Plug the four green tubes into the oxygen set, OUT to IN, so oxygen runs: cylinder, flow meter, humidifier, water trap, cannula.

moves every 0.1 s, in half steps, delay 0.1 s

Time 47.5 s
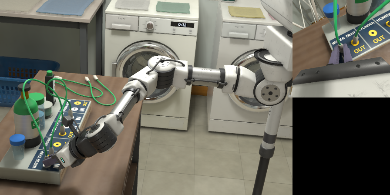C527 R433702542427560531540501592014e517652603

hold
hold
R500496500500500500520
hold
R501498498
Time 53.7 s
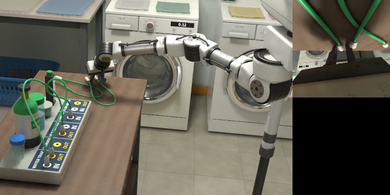C527 R450716722475578557409500459026e553654671

R500500500500500500474
hold
hold
hold
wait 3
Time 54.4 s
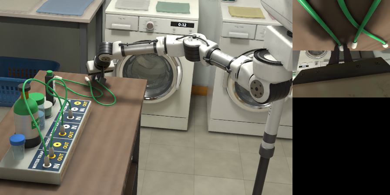C527 R450716722475578557409500459014e553654671

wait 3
R505468499498502499500
R514434496494504499500
R526400492490506497500
R539386485487510495500e523434509
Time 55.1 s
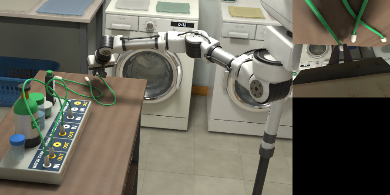C527 R452707722476580555408500461014e554651671

R551380476482514492500e525428505
R560382468476518490500e527432502
R570392455471522490500e531438502
R575404442468528491500e530442501
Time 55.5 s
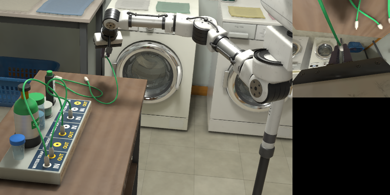C527 R463683716485588546405500470014e560638673

R582424423463536492500e536452505
R583444405457542494500e538466511
R577466388454548496500e542482515
R567484377453554498500e544496519
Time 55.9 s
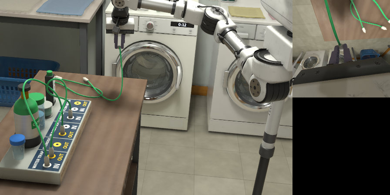C527 R479669700498597523400499495014e568628674

R553500369454558503500e549506524
R538508367456560509500e551518528
R522512363458560513500e549524527
R507514361461560515500e544528523
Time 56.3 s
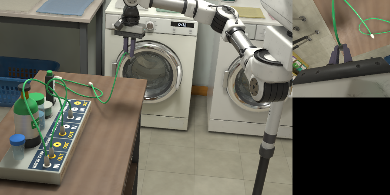C527 R489668674497600494406499534014e578628679

R491518360465558517500e531526518
R478520362467554520500e524524514
R469520364472552523500e512514507
R461520364477550524500e499506502
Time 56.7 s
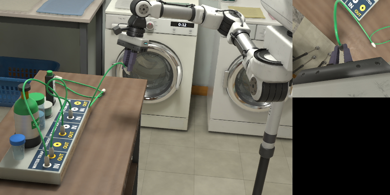C527 R487672646479595476426501567014e585633683

R455520367480548523500e482496494
R448520370481546524500e469484486
R445522373485544526500e452470474
R441522375488542525500e432482470
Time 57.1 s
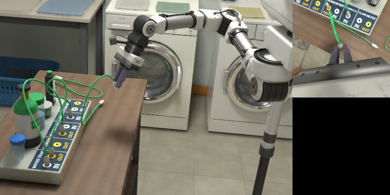C527 R477676620456586475452501588014e582631681

R437524378489540526500e411500462
R432526382490540524500
R428528386492538525500
R423528390495536525500
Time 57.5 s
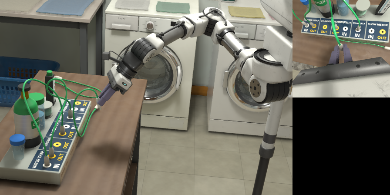C527 R465681596437577485478501598014e566629674

R418532399498534524500
R416536409499532522500e387536404
R418536427500526521500e407536409
R424532444500520516500e427536418
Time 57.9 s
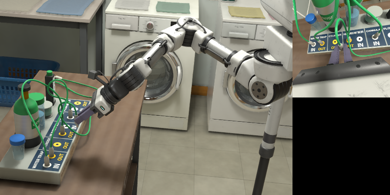C527 R448688577425566500501502600014e542634656

R434530466501512510500e451536441
R447526480500506507500e469528461
R467518492
hold
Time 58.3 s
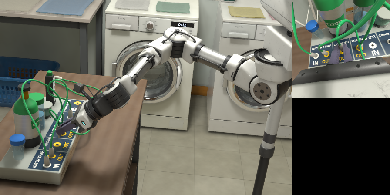C527 R436693571421561506509502600014e530640643

R498500499500500500500
R500500500
hold
R500502500
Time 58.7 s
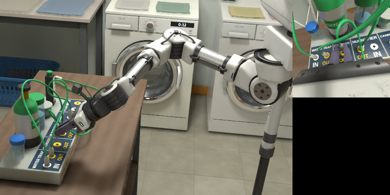C527 R435693571421560506509502600014e530641642

R501506498
R502514497501500498500
R500520496503500499500
R499522497
R500518500
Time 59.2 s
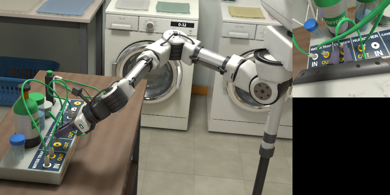C527 R435696570421561507509501600014e529642642

R500514500
R500512500
R500512500
hold
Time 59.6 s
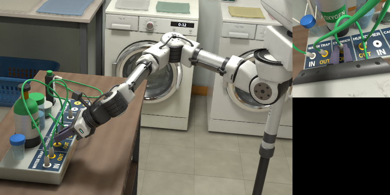C527 R435699570421561507509500600014e528645641

hold
hold
R500512500499500497500
R500518500500500496500
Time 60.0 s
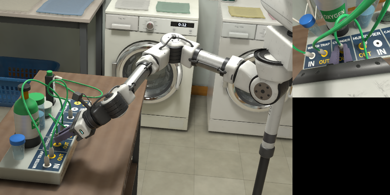C527 R435699570421560507509500600014e528645642

R500526500
R500528500499500495500
R500534500500500493500
R500538500499500490500
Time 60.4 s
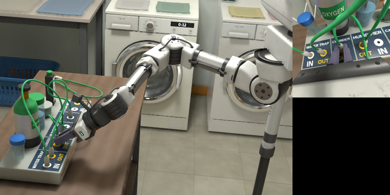C527 R435701570421561507509501600014e528647641

R501534498
R501532498500500493500
R501524498500500496500
R501514498
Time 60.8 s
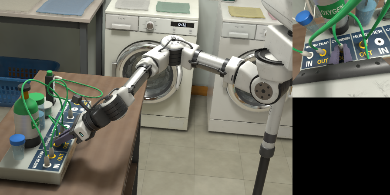C527 R435702570421561507510501600014e528648641

R500506500501500498500
R500498500
R500496500
hold
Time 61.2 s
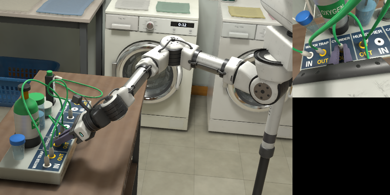C527 R435702570421561507510500600014e528648642

hold
R501496498499500502520
R501498498
hold
hold
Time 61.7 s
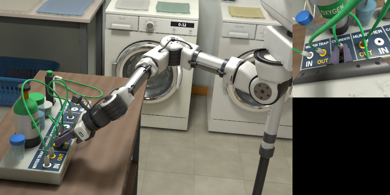C527 R435702570421561507510501600016e528648642

hold
hold
hold
hold
R526486503501496498500
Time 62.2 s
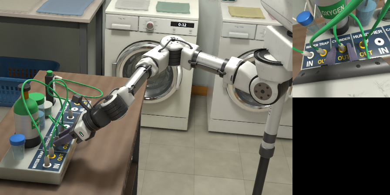C527 R436702570421561507510501600034e528648642

R552470510501492494500
R570460534500478484500e554454571
R569462561501464475500e580442593
R554472590503454467500
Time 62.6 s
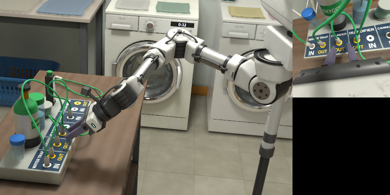C527 R446696574425566499499500600034e533643649

R539480599505448464500
R525486607508446463500
R519490611511444465500
R514492615515442467500
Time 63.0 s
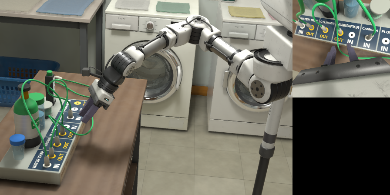C527 R454692595447582480464499593034e551635665

R513496616519440467500
R513500621524440467500e492514498
R511502620527438469500e481500484
R509504623530438473500e474496478
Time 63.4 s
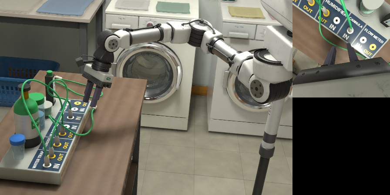C527 R456691619476594476430500571034e554639669

R508506625532438477500e473492475
R507512622536440482500e476490477
R504518616539440485500e480492479
R504532597534448490500
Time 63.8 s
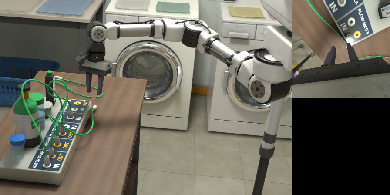C527 R458693643497600492406500535034e549638665

R502546575529456494500
R501554549521470496500
R499554525513484498500
R499536509
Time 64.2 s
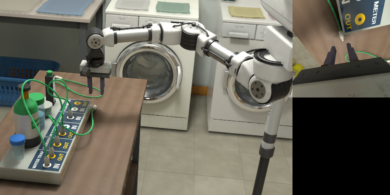C527 R458702657502600509400501509034e547640664

R499516502
R499502502502500501500
R500500500
hold
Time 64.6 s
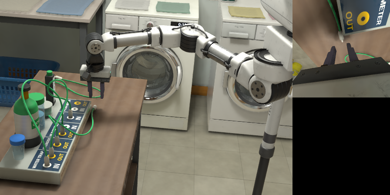C527 R458706657501599511400501508034e547643664

R500500500500500500492
R498512496497500501500
R493528492492502502500
R493542489490502501500
R494546487490502501500
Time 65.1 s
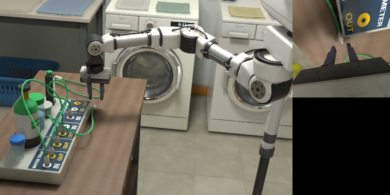C527 R458708657501600509400500508033e547645665

R505540487
R520528489499500502500
R534514494507500500500
R538502494514500499500
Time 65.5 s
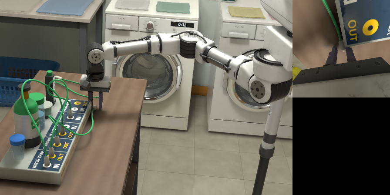C527 R459716654500600505400500509026e548650666

R529496494520500498500
R516494493523500497500
R505496491522500499500
R501496494519500499500e485480482
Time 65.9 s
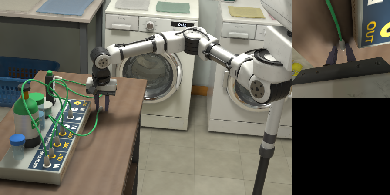C527 R465716653501599517400500509026e550646668

R499496497512500500500
hold
hold
hold
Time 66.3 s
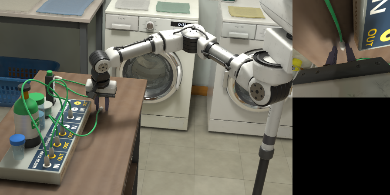C527 R464715652501597526400499509026e548643665

hold
hold
R499500495508506498500
R498500487516512496474
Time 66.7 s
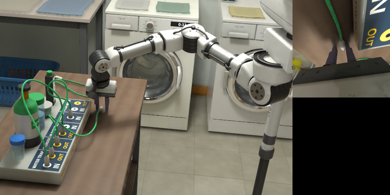C527 R464715652501597526400499509026e548643665

R496498486516512496500
R498498492513508498500
hold
hold
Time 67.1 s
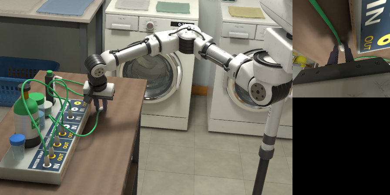C527 R464715650506594535401500516015e544643661

hold
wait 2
R502470492498502499500
R504438481496506500500e503470495
R506412455492512502500e503454488
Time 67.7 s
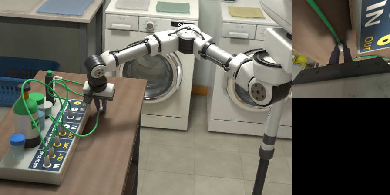C527 R464713649506593535401501516014e544642661

R511408430489516503500e500454484
R512408408486520504500e496458479
R516414398485522503500e494462475
R517420392485524503500e491466472
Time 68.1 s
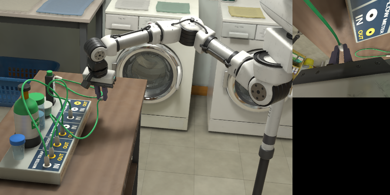C527 R466695637508596528404500526014e544633658

R516426389485524505500e489468471
R517428387484528507500e489470471
R518428390483532509500e495470476
R522430411476540514500e513478501
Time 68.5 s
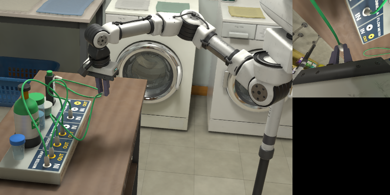C527 R470679614508598516410500543014e542626652

R522434446468546523500e534502541
R513456517461548531500e570526587
R500482579458544536500
R477510611460542541500
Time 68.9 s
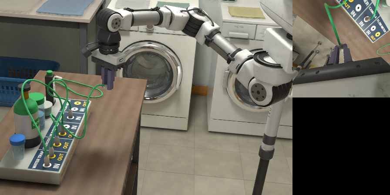C527 R474666603495600495426499568014e549625658

R454528607465542544500e592572588
R424544583471544546500e561574559
R405556560474544548500e536572537
R394564538478542550500e515576522
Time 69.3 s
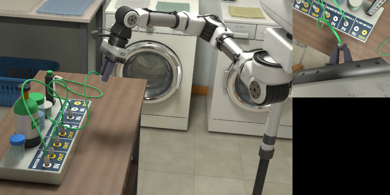C527 R465671624462590477450501587014e566638677

R399564527481536552500e505578515
R416564516486526548500e506576510
R438566510490518541500
R465566505494510526500
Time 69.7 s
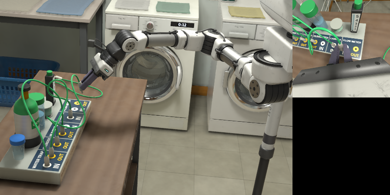C527 R445683630430568480473501596014e569654680

R484556500496504514500
R496534500
R500514500502500501500
R500502500
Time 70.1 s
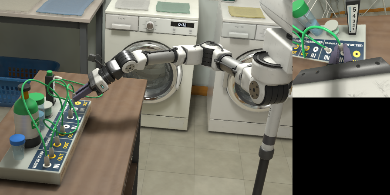C527 R440694631421558481478502598014e569665680

hold
hold
R499506502
R499512502
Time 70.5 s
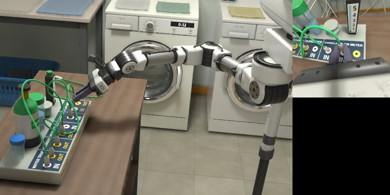C527 R440694631421558482478501598014e569665680

R499518502
R500518500499500502500e500504500
R500516500e500504500
R500514500
